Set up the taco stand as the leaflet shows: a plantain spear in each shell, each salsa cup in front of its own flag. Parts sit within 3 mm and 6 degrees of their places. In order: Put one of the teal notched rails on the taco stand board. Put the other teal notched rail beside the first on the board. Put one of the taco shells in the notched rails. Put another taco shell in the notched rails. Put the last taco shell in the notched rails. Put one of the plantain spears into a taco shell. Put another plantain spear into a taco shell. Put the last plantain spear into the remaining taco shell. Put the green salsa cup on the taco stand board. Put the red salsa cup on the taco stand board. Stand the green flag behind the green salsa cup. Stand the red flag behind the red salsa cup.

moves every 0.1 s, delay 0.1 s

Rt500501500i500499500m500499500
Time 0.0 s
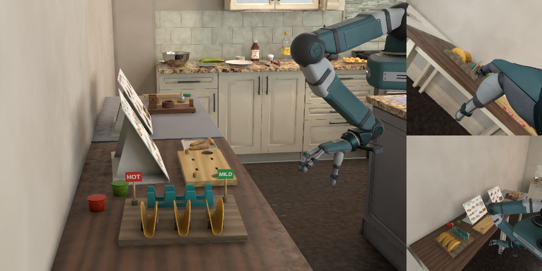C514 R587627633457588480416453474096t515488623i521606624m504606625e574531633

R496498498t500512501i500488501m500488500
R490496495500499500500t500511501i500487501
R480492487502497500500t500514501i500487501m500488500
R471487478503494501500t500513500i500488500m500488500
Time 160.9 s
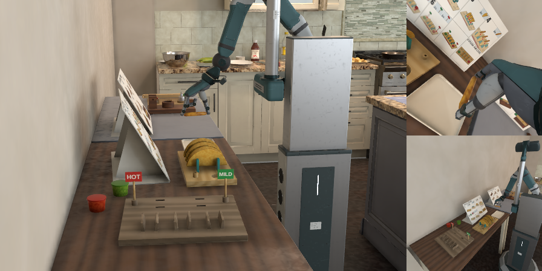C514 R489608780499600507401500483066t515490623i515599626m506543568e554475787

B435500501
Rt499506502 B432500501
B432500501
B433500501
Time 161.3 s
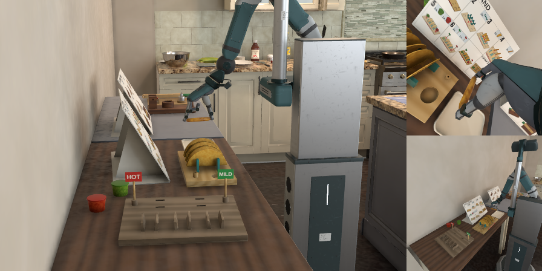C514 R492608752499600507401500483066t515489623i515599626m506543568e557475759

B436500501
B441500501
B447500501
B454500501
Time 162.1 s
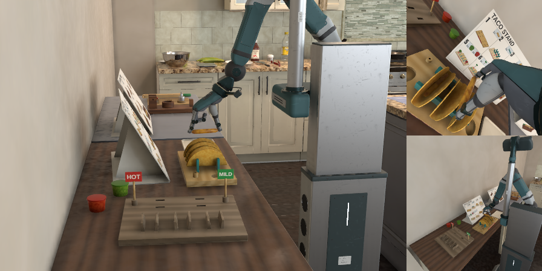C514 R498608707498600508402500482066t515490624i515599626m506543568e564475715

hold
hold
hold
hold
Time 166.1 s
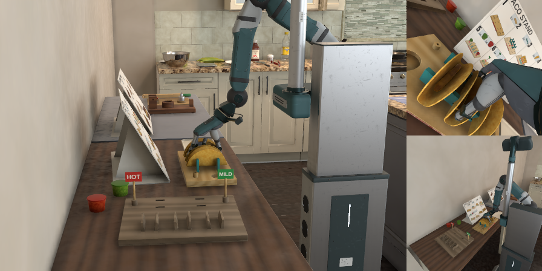C514 R498630707494600508402496483069t515488623i515601625m506543571e546492713

hold
hold
Ri500503499
hold
hold
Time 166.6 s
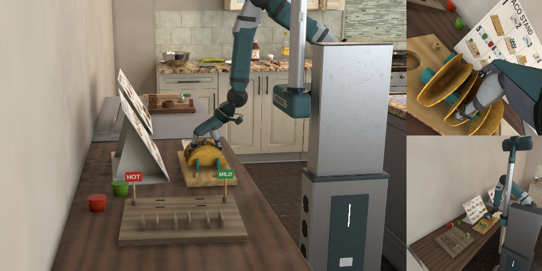C514 R498630707494600508402496483071t515488623i515605624m506543574e546492713

hold
Rm500500501
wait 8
R500494500
R500487500
R501481500
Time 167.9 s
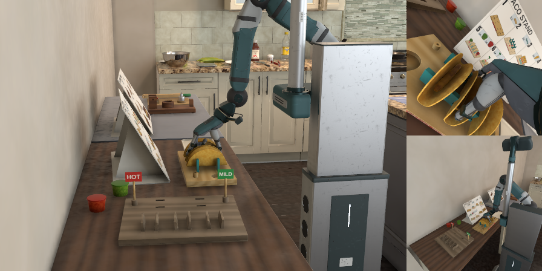C514 R498629707494600508401496483072t515488623i515606624m506543575e547491713

R500476500
R499471500
R497467500
R494469501
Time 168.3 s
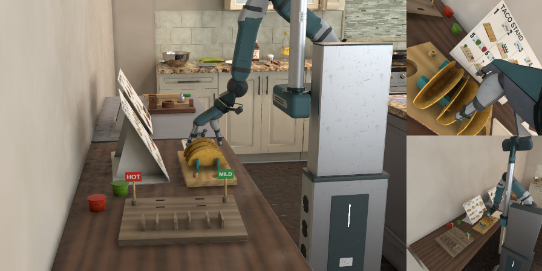C514 R498619707494600508402496483072t515488623i515606624m506543575e554483713

R492474502
R492481502
R494488501
R497494501
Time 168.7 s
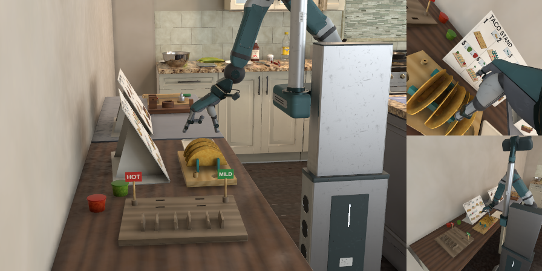C514 R495608708494600508401496483072t515488623i515606624m506543575e562476714

hold
hold
hold
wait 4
R500501498500500498500
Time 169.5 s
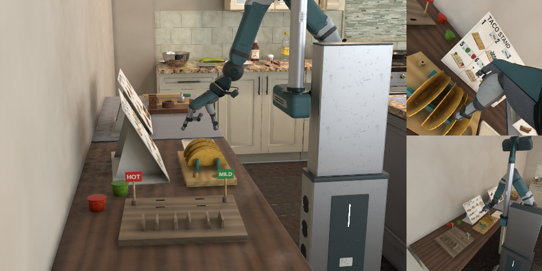C514 R494606708494600508401496484072t515488623i515606624m506543575e563475714

R499503495499500495500
R498505491499501491500
R496507488498501488500
R496509486499501485500
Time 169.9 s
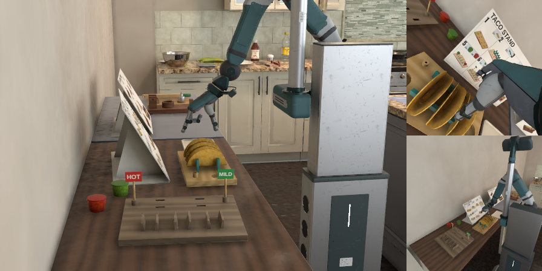C514 R494608706502600507401503484072t515488623i515606624m506543575e562476713

R496510484499501484500
R496510484499501484500
R496511483500502484500
R496512484500502485500
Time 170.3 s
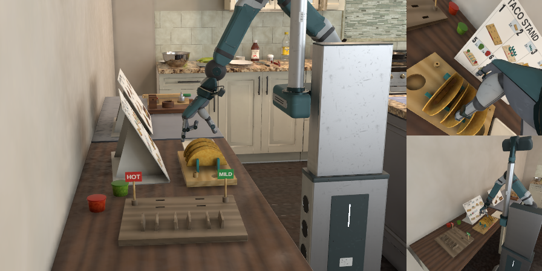C514 R493612699525597505404525485072t515488623i515606624m506543575e557481710

R496512485501501486500
R497513487501501488500
R498514490501501491500
R499513494501501494500
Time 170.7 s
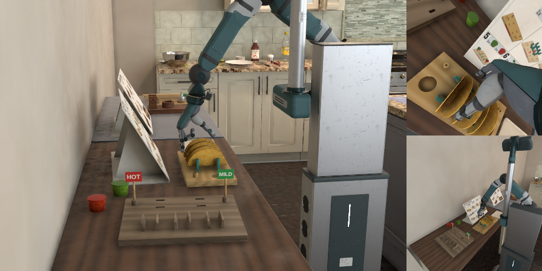C514 R492617693545589506412545488072t515488623i515606624m506543575e549489706

R500510497
R500505499
hold
R501500500500500500500
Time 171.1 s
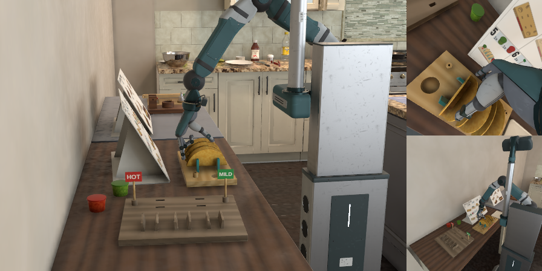C514 R492621691550586506414550489072t515488623i515606624m506543575e546493705

hold
R500500500
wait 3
R500501500
R500505500
R499509500
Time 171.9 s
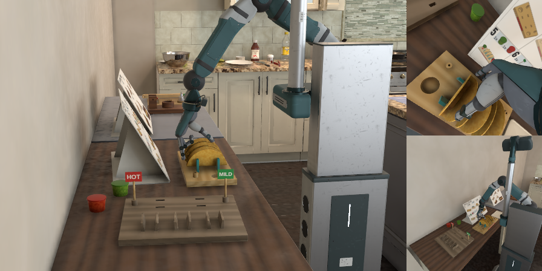C514 R492621691550586506414550489072t515488623i515606624m506543575e546494705

R499511500
R499510500
R500510500
R501510500
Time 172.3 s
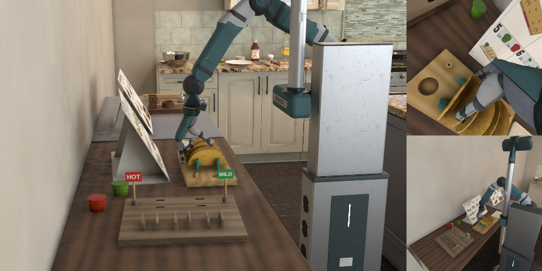C514 R492626691550586506414550489072t515488623i515606624m506543575e544496705

R501506500
R502502500
R503501500
R503500500
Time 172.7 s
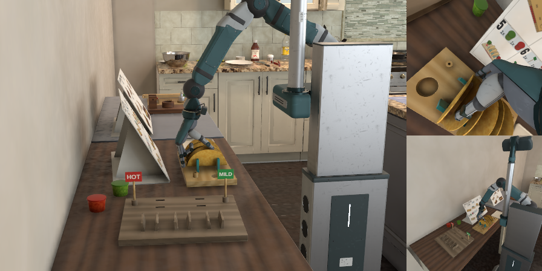C514 R492628691550586506414550489072t515488623i515606624m506543575e543498704

R502500501
R502500501
hold
hold
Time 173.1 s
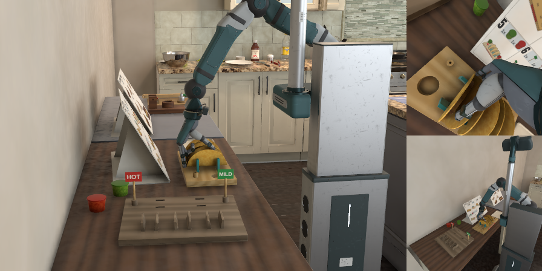C514 R493629692550586506414550489072t515488623i515606624m506543575e543498705

hold
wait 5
R501499500
R502499500
hold
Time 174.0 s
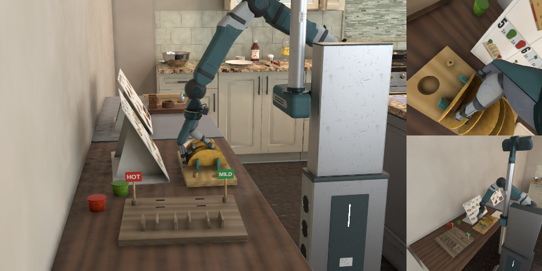C514 R493629692550586506414550489072t515488623i515606624m506543575e543498705

hold
R500500500
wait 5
R499498500
R498497500
R498498500
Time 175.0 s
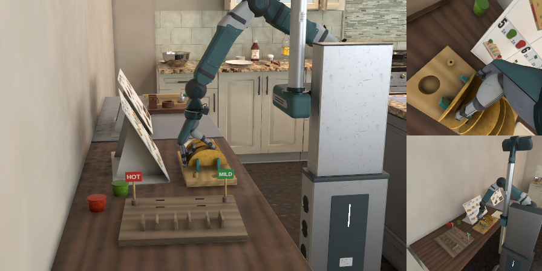C514 R494628692550586506414550489072t515488623i515606624m506543575e543497705

hold
hold
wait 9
R500498500
R500492500
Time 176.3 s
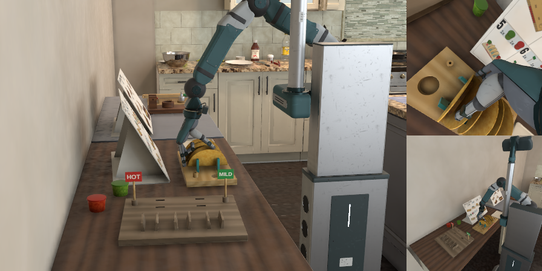C514 R493628692550586506414550489072t515488623i515606624m506543575e543497705

R500486500t500511502i500495502
R501480500500498502500t500518502i500488502
R502477500500496503500
R501479499500492506500t500506500i500488500
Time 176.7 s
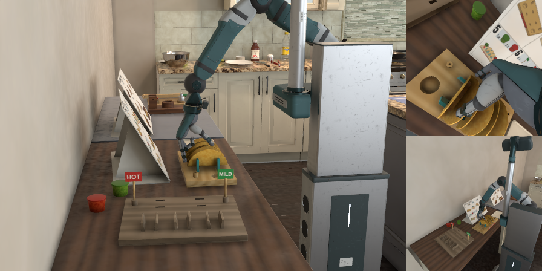C514 R493622692549587506414549488061t516496624i515600625m506543575e546493705

R502484499500489508500t500503500i500497500
R502487499501487510500i500497500
R502488499501486511500t500505500i500499500m500500499
R502489499502486511500t500505500i500497500m500500497
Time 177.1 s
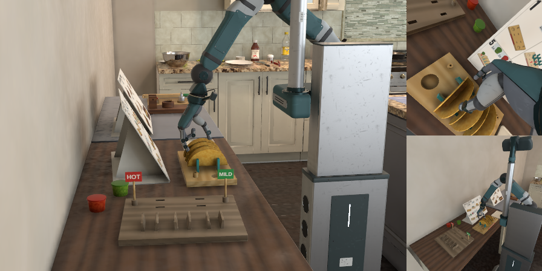C514 R493615691537592513411539475048t516504624i515591626m506543575e552486705

R503490499502486511500t500501500i500500499m500501500
R503491499503486511500t500502500i500497500m500500499
R502491499503487511500t500497500i500499500m500500502
R502492499503489510500m500500501
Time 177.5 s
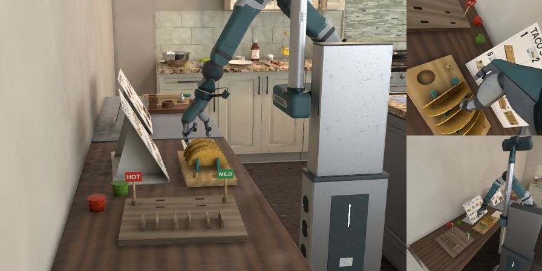C514 R493611691517596522413525457044t516508625i515589625m506544573e558481706

R502494499502492508500
R501496500502494505500
R501498500501496503500
hold
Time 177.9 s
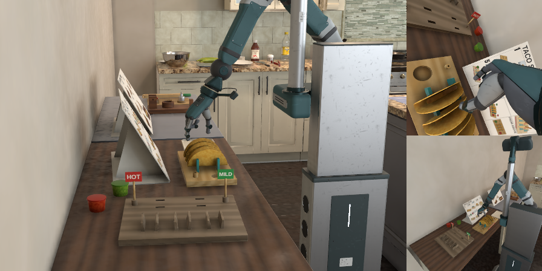C514 R493608691502596527417517447045t516505625i515588626m506544574e561478706

hold
R500500500500500500500
hold
B499500500
B494500500
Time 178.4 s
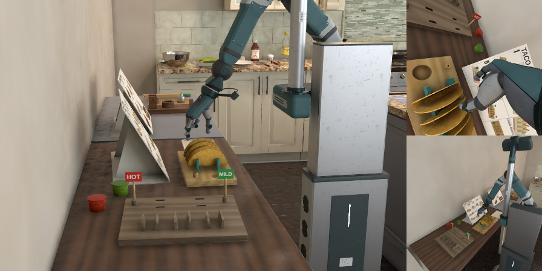C514 R493608691500596528418516445045t516505625i515588626m506544574e561478706

B484500500
B472500499
B461500499
B451500499
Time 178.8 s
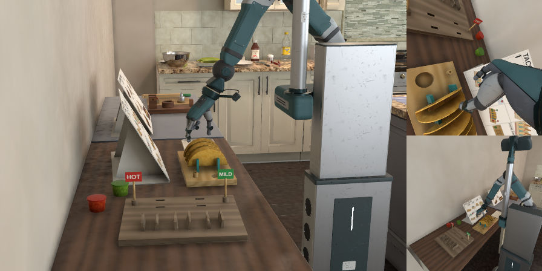C514 R494608683500596527418516446045t516505625i515588626m506544574e562478699

B444500498
B439500498
B436500498
B434500498
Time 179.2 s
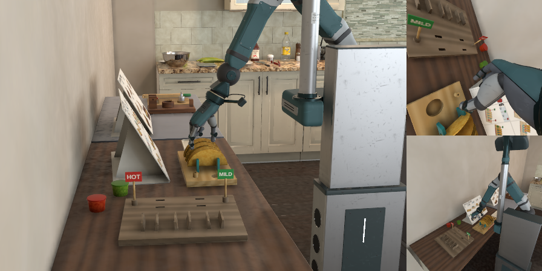C514 R498608659500596528417516446045t516505625i515588626m506544574e565478676

B435500498
B439500498
B445500498
B452500498
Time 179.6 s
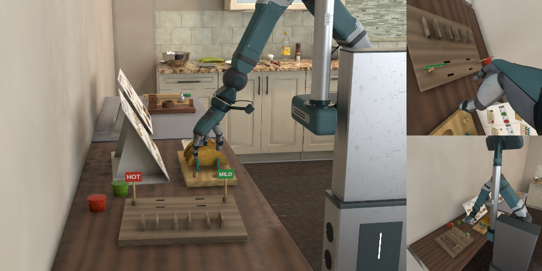C514 R501608632500596528417516446045t516505625i515588626m506544574e569478649

B462500499
B472500500
B484500500
hold
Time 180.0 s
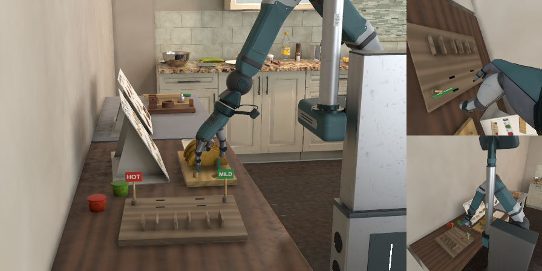C514 R503608618500596528417516447045t516505625i515588626m506544574e571478632

hold
hold
hold
hold
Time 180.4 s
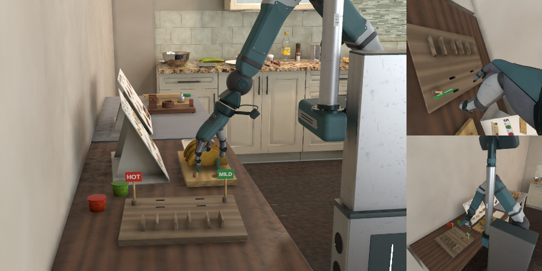C514 R503608618501596528417516447045t516505625i515588626m506544574e572478631

hold
hold
R494501503500500501500
R485503505501499503500
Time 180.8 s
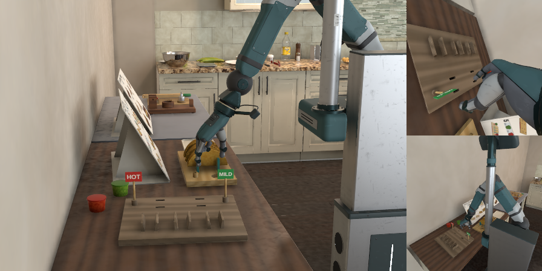C514 R503608618500596528417516447045t516505625i515588626m506544574e572478631

R473506510502498505500
R463508514503497507500
R456510517504496508500
R454511518505496509500
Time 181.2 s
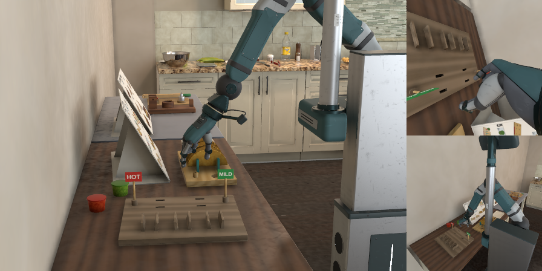C514 R490611622492595531418511445045t516505625i515588626m506544574e566482632

R453510519505496509500
R453510519505496509500
R453511518506496510500
R454512518506496510500
